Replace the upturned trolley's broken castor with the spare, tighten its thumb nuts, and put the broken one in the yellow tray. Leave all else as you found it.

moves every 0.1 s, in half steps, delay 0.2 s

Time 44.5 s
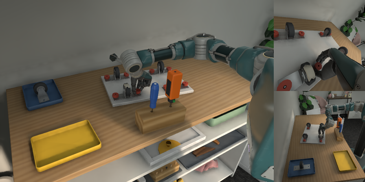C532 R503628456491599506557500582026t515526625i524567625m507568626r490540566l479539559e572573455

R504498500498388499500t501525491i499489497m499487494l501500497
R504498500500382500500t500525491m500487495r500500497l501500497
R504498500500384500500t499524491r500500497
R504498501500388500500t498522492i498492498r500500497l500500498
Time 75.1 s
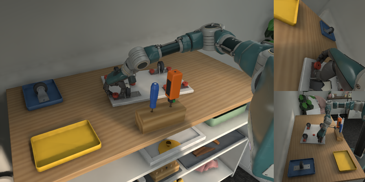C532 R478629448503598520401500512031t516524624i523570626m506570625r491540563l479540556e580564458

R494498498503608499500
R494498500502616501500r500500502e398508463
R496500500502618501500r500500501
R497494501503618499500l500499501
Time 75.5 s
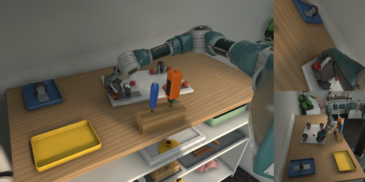C532 R478629447515598514430501571032t515524624i524570626m506571625r490540565l478540559e568566454

R500496500503610497500t500504500i500495500m500496500e412512445
R500498500501588496500m500495500
R501498498501550498500t500504500
R503500497500496500500t501508499i500495499m500497499l501500499
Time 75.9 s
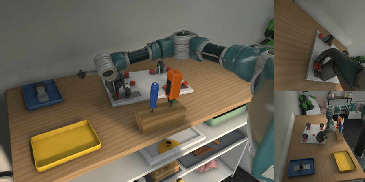C532 R477629447520598499505500600029t515525624i524568626m506569625r490540566l478539560e548569444

R504498495500448500500t502523493i498488496m500489496r500501498l501501498
R505498493500412500500t504534486i498482493m499484493r500500497l501501497
R505498493500390500500t502529488i498484494m499487494e579480549
R507498494500382500500t501525490i498485495m499487495r500500497l501500497e592478550
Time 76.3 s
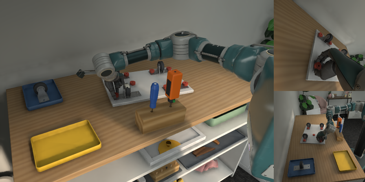C532 R477629447521598501493500600022t516529624i524566625m506567625r490540565l479539558e547569444

R508498497500382500500t499522493i497488497m500489496r500500497e599486544
R508498497498382499500t498518494i498489497m501491497l500500498
R507500499499390502500t499511497i499493498m500494498r500500499
R506500500499412502500t500502499i500498499m500499499r500500501l500500501
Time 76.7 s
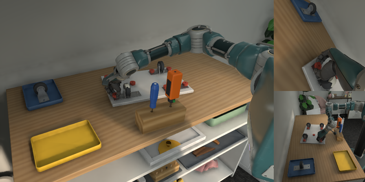C532 R478629447513598517420501560021t517530624i524565625m505566625r490540561l479540555e566565454

R504498500499450502500t501500500i500501500m499501500
R500498500499502502500t500499500i500501500m500501500e502496501
R498500499500550500500t499498500i500501500m500502500r500500501e466496493
R496500499501588498500t499498500i500502500m500502500
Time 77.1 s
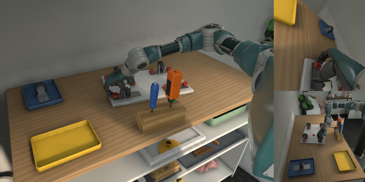C532 R478629447503598520401500513024t518528624i525567625m505568625r490540562l479540556e579564458

R496498500503608499500t500498500m500503500
R496496500502616501500m500501500
R496498500502618501500m500499500e402516454
R497498501503618499500
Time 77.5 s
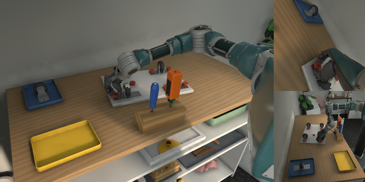C532 R478629447515598514430501571029t517526624i525569625m505571625r490540562l479540556e567565454

R498498499503608499500t498499500i499496500m501496500r500500504l500499504e414518446
R501500498501586498500t498502500i499498500m501499500
R501498498501544498500t500519495i498490497m500492497r500501501l500500501
R501498496501478498500t503538484i497481493m499483492r500500497l501501498
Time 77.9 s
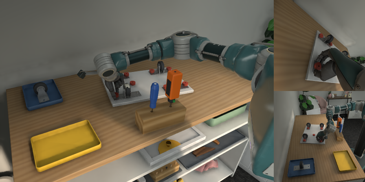C532 R477629447520598499504500600028t517525624i524567626m506568625r490540564l479539558e549569444

R504498495500424500500t505541480i497478492m499480491e546482536
R506498496500396500500t504538481m500480491r500500497l501500497
R506498496500386500500t502536483i497481493m500481492r500500497l500500498
R508498497500382500500t501532486i497484495m500484494l500500498e595482547
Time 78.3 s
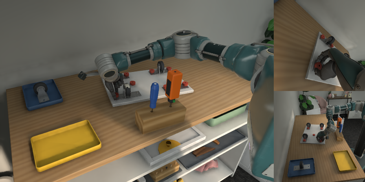C532 R477629447520598504480500598020t518531623i524564625m505566624r491540563l479540557e549568445

R508498497498382499500t499526490i497488496m500488495r500500497l500500498
R509498499498386499500t498518494i498491498m501492497l500501498
R506498500499398502500t498511497i499494498m501495498l500500499e580494521
R506498502501430503500t500503499i500498499m500498499r500500501l500500501
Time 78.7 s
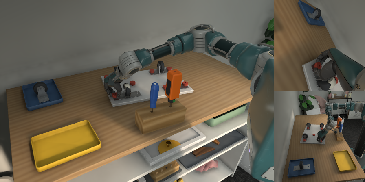C532 R478629447511598518413501549020t518530623i524565625m505566625r491540560l479540554e569565455

R504500501501462503500t501500500i500500499m499500500
R502500501t500499500i500501500m499501500
Rt499499500i500501500m499502500
Rt499498500i500501500m500502500
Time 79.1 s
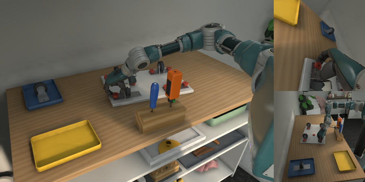C532 R478629447501598521400500507024t519528624i524566625m505567625r491540560l479540555e580564458

Rt499497500i500503500m500503500
Rm500501500
Rm500499500
R499498497500516500500t499498500m501499500r500500502l500500502
R499498497500540500500t498498500i499500500m501500500l501499502
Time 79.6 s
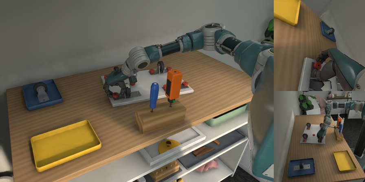C532 R478629447501598521400500507030t518525624i525569625m504570625r491540560l479540555e580564458

R498498495501570498500t497499500m501501500l501499503e449502488
R495498496501598498500m501501500r500500502
R494496500502614501500l500500502
R496498500502618501500r499500502e402512460
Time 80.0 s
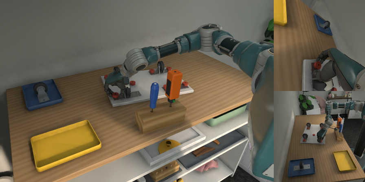C532 R478629447508598519406501535031t517523624i524570625m505570625r491540562l479539557e575564457

R496498500503618499500r499500502l500500501
R497496501503616497500r499501502l500500501
R500498500503600499500t500504500i500496500m500496500e423516450
R501498498503576499500
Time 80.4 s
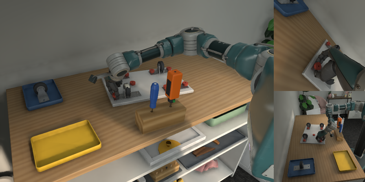C532 R477629448519598506465501594032t515523624i524570625m506570625r490540564l479539559e555567449

R501498498501528498500i500496500m500496500
R501500496501476498500i500499500m500499500
R504498495500432500500t502521493i499490497m500490496r500500498l500500499
R505498493498402499500t504538483i497482494m499482492r500500497l501500497e568480547
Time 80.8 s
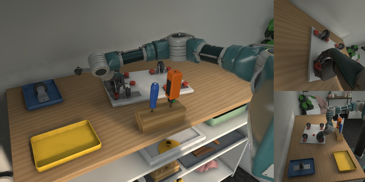C532 R477629447521598496517500599026t515526624i524567625m506568625r490540566l479539559e544570441

R505498493498386499500t505542479i497479492m499480490e586480550
R506498496499382502500t503539481r500500497l501501497e599486548
R506498496499382502500t502535484i498480493m500482492r500500497l501501497
R505498498498382499500t500529488i498485495m501486494l500500498
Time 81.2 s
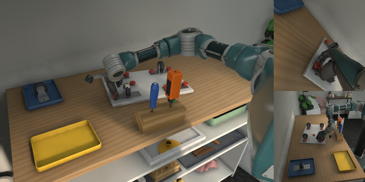C532 R477629447519598509454501589020t517530623i523565625m505565624r490540563l479539557e557566450

R505498498500400500500t500513496i499493498m501493498r500501500l500499500e579490523
R504498500499424502500t501500500i499500500m501500500r500500502l500500502
R503498499499472502500t500499500i500501500m499501500l500500502
R500498500499524502500t500499500i500501500
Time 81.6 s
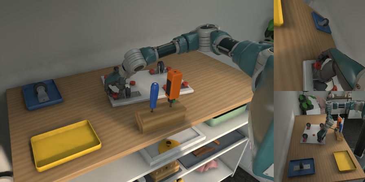C532 R478629447506598520404501526021t517530623i524566625m505566625r490540561l479539555e576564457

R496500499500568500500t499498500i500501500m499501500
R496500499500598500500t500498500i499502500m500502500e428508480
R496498499502614501500
R496496500502618501500m500501499e398508459
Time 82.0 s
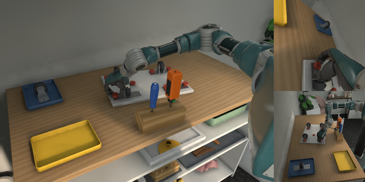C532 R478629447508598519406501535026t517527624i524568625m504567625r490540563l478539557e575565457

R496498500503618499500t499498500r500500501
R497496503503618499500t497499500i501500500m502500500r500500503l501500503
R500498500501602498500t498503501i501496500m502497501e423516450
R501498498501576498500
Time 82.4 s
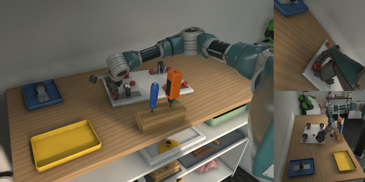C532 R477629447519598507465500594029t517525624i523569625m504569624r490540563l478539557e555567449

R501498498501518498500r500500501l500500501
R502500494501452498500t501510497i499496499m500495498l500500499
R504498495500408500500t502525491i498489497m499488495r500500497l500500497
R505498493500390500500t502530487i498486495m499486493e581480550
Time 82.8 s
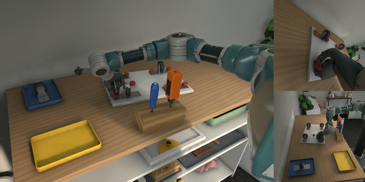C532 R477629447521598497514500599025t515527625i524566625m506568626r490540566l479539560e545569442

R506498496500384500500t500525490i499488496m499488495e592476550
R506498496497382501500t500525491i498486496m500487495r500500497l501501498
R507498499497384501500t499524492l501501498
R507498499499388502500t499522493i498488497m500488496e588490527
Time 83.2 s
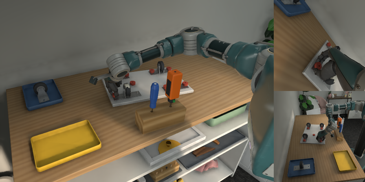C532 R477629447518598512442500582021t517530623i524565625m506566625r490540563l479539557e560566451

R506498500499412502500t499511497i499494498m500494498
R504498501499446502500t500500499i501500500m499500500r500500502l500499501
R502498501499474502500t500499500i500501500m500501500
R502498501500490500500t500499500i500501500m500502500
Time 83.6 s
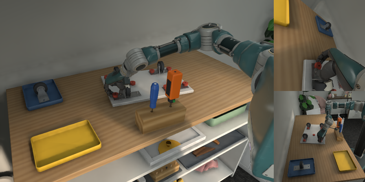C532 R478629447504598520402500518022t517529624i524565625m506566625r490540561l479540555e578564457

Rt499499500i500502500m500502500
Rt499498499i500502499m500502499
hold
Rm500500499
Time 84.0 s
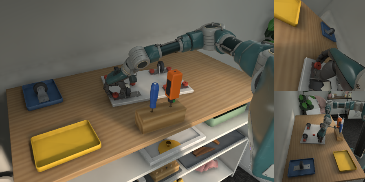C532 R478629447502598521400500506026t518527624i524568625m506569625r490540563l479539556e580564458

R501498498500506500500
R499498497502526501500t499498501i500500501m500500501r500500501l500500502
R498498495502552501500r500500502
R495498496500584500500i500500501e443508486
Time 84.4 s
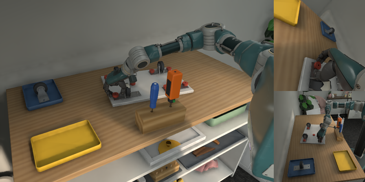C532 R478629448502598520400500508029t517525623i524569624m506569624r490540563l479539556e580564458

R496500499500606500500t499499500i500501500m501501500r500500502l500500502
R494498498503616499500t499500500e402506465
R496498500503618499500
R496496500503618499500
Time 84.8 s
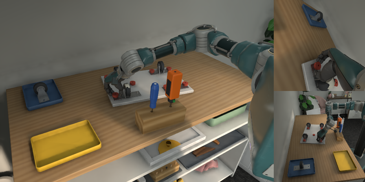C532 R478629447512598515420500560031t516523624i524570626m506570625r490540565l478539558e569565455

R500498500503612499500t499502500i500497500m500497500e414520446
R501498498503590499500t499504500i500495500m500495500
R501498498501558498500
R503500499501508498500t500503500
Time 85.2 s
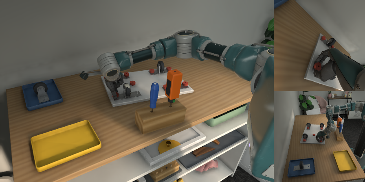C532 R477629447520598501493500600031t516524624i524570625m507570625r490540566l478539559e549569445

R501500496501458498500t501513497i499494499m499494498r500500499l501500499
R504498495500418500500t503529489i498486495m499486494r500500497l501500497e553482539
R505498493498394499500t504538482i497481493m499482491
R507498494498384499500t503533485i497485494m500484492r500500497
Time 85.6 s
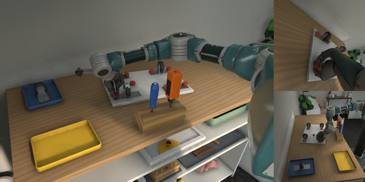C532 R477629447521598499504500600024t516527624i524566625m506567625r490540566l478539559e547569443

R508498497500382500500t501531487i497485495m500483493r500500497l501500498e602486547
R507498499499382502500t500527489i498486495m500485494l501501498
R507500499499388502500t499518495i499491498m500490497l500500499
R506500500499408502500t499506498i499497499m500497499r500500501l500500501e570490519
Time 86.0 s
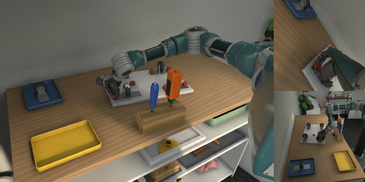C532 R477629447515598515429501571020t518530623i524564625m506566625r490540562l479539556e565566453

R504498501499440502500t500500499i499501500m499500500
R502500501500492500500t500499500i499501500m500501500
R500500500500542500500t499499500i500501500m500502500
R497500501500582500500t499498500i500502500m500502500
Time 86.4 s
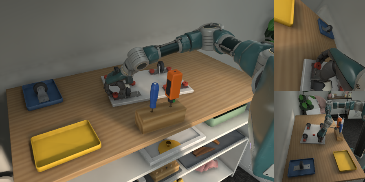C532 R478629447503598521401500512023t518528623i524566625m506567625r491540562l479539556e579564458

R496500500500606500500m500503499e417506475
R494498500502616501500i500501499m500501499
R496496500503618499500
R497496501503618499500m500499500e402514450
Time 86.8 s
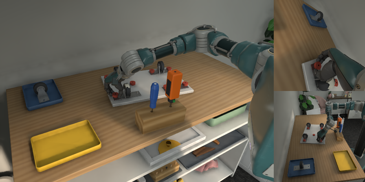C532 R478629447513598516420501560028t518526623i524568625m506569625r491540562l479539556e569565455

R498496499503612499500t498498501i500499501m500498501r500500504l500500504
R498496499503592499500i500498501m500497501
R501498498501556498500t498498501i500497501m500496501l500500503
R501498496501492498500t499507499i499498499m500497499
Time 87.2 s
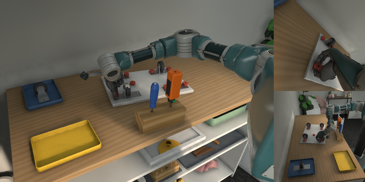C532 R477629448520598501493500600029t517525624i524569625m506569625r491540563l479539557e549568445

R502498494500432500500t502526492i498489496m500489495r499501498l500500498e542486530
R505498493500398500500t504541482i497481493m499481491r500500497
R505498493498388499500t504539482m499481491l501500497e586480550
R504498495498384499500t503536484i498482494r500500497e595482549
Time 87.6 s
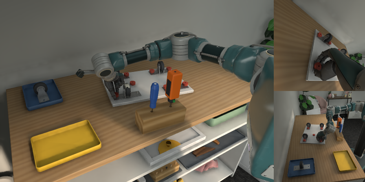C532 R477629447521598501494500600023t516527624i523565624m506566625r490540566l479539559e549569445

R506498496499382502500t502535484m500482492r500500497l501501497
R507498499499384502500t501531487i498484495m500485494e599494533
R507498499498394499500t500521493i498490497m500490496l500500499
R504498500500424500500t500507498i499496499m500496499r500500501l500499501
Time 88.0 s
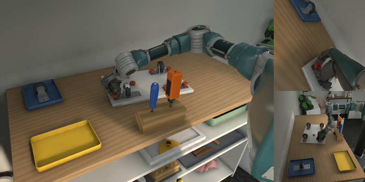C532 R478629447513598516421500561020t517530623i524565624m505565624r490540562l479539556e568565455

R503498499499458502500t500499500i499500500m500500499
R502498501499482502500t500499500i500501500m500501500
Rt499499500i500501500m500501500
Rt499498500i500502500m500502500
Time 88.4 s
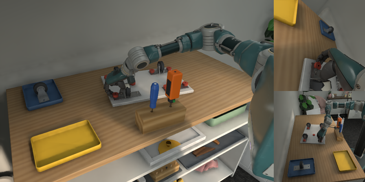C532 R478629447502598521400500509023t518528624i524566625m505566625r491540562l479539556e580564458

R501500498t499497500i500502500m500503500
R501500498500504500500i500502499
R499500497500524500500m500500499
R500498496500550500500t499498500i500501500m501500500r500500502l500500502e466500493
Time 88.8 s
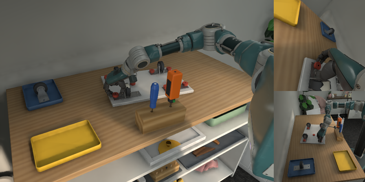C532 R478629447501598521400500506028t517526624i524568625m505568625r491540562l479539556e580564458

R497498497500580500500t499499500i500500501
R494498498502604501500
R494498498503616499500m500501500r500500502l500500501e402512465
R496498500503618499500i499501500l500500501
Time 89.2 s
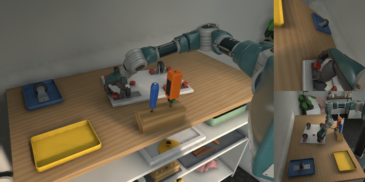C532 R478629448508598518409500540031t516524624i524570625m506569625r491540563l479539557e574564456

R497498501503618499500t499500500l500500501e402512450
R500498500501614498500t499501500i500498500m500498500r499500501l500500501
R498496499501594498500t499503500i500496500m500496500
R501498498501564498500
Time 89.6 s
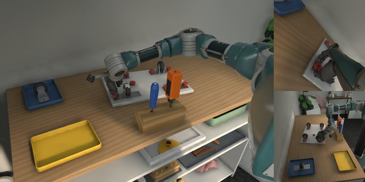C532 R477629448519598505471500596032t516523624i524570625m506570625r491540565l479539559e554567448

R503498497501512498500t500503500i500497500m500497500
R501498496501462498500t500499500i500501500m501500500e522490515
R502498494500420500500t501514496i499493498m500493497r500501499l501500499
R503500493500394500500t502528491i498486496m499487495r500500497l501500497e573480549
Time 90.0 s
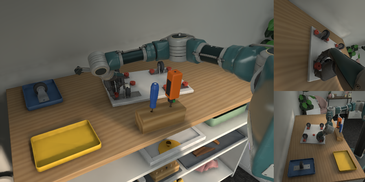C532 R477629447521598496516501599026t515526624i524567625m506568625r490540566l478539559e545570442

R507500494500384500500t504540482i497480493m499480491e591482552
R508500497500382500500t504541480i497479492m499480491r500500497e600488547
R510500497497382501500t503539481r500500497l501501498
R509500499497386501500t501528488i498486495m499486494r500500498l501500498
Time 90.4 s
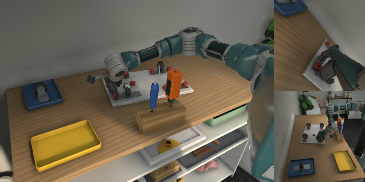C532 R477629447518598511448500585021t517529623i523564625m506566624r490540563l479539557e559566451

R506500500499406502500t500509497i500495498m501495498r500500501l501500500e570490519
R506500502501436503500t499499500i500501500m501500500l500499501
R502500501500488500500t499498500i500501500m501501500
R500500500500538500500t499498500i499501500m500502500
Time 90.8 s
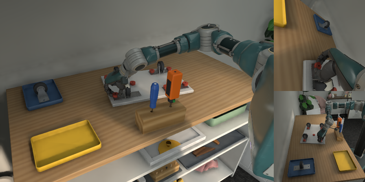C532 R478628447505598520402500522021t519530623i523565625m505566624r490540561l479539555e577564457

R497500501500580500500t499498500i499501500m500502500
R497500501500604500500e419508476
R494498500502616501500t499499500
R494496500503618499500
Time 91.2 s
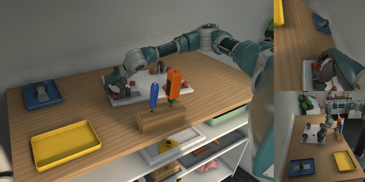C532 R478629447509598518409500540027t518527623i523568625m506568625r490540563l479539556e574565456

R496498499503618499500e400514449
R497498501503614499500t498498501i501499501m500498501r500501503l500500503
R500496500503594499500t499504500i501499500m500498500
R501498498501562498500t501523494i499489497m500489496r500501501l500501501
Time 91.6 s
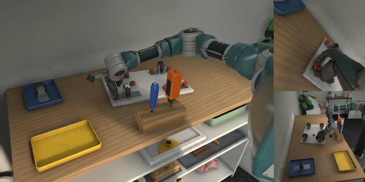C532 R477629447519598505471501596029t517525624i523568625m506569625r490540563l479539556e554567448

R501498496500498500500t504543481i497478492m499479491r500500497l501501498
R501498496500438500500t505542479i497478492m499479490r500500497e538484528
R506498496500402500500t504539481r500500497l501501497
R506498496500386500500t503536484i498482494m500481492r500500497
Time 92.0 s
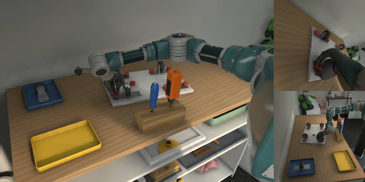C532 R477629447520598497511500599021t516530623i523565625m506567625r490541564l479539558e546570442

R508498497500382500500t501530487i498486495m500485494l500500498e596482550
R508498497500382500500t499523492i498490497m500489496r500500497l500500498
R507500499498384499500t498516495i499493498m499492497l500500498
R507500499500392500500t498511497i499495499m500495498e581490524
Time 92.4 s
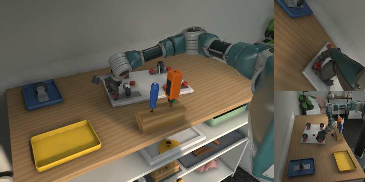C532 R477629447516598513438500578020t518529624i524564625m507566625r490541561l479540555e562565452

R506500500501420503500t499504499i500498499m500498499r500500501l500500501
R504498501499454502500t501500500i500499500m501500500
R501498503500480500500t500499500i500500499m500501500
Rt500499500i500501500m500501500
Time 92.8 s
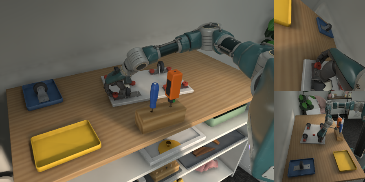C532 R478628447503598521401500515023t517529624i524566625m506567625r490540559l479540553e579563458

R502500501499498502500t499499500i500502500m500502500
Rt499497500i499503500m500504500
R501498498500500500500i499503500m500502500
hold
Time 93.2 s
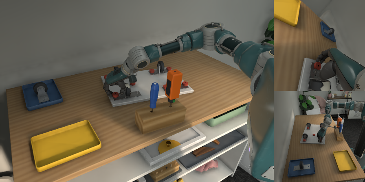C532 R478629447501598521400500506027t519526624i524568625m506568625r490540560l478540554e580563458

hold
R501498496500524500500t499499500i500499500r500500502l500500502
R500498496500552500500t498499500i500499500r500501503
R496500494500582500500i501500500r500500504
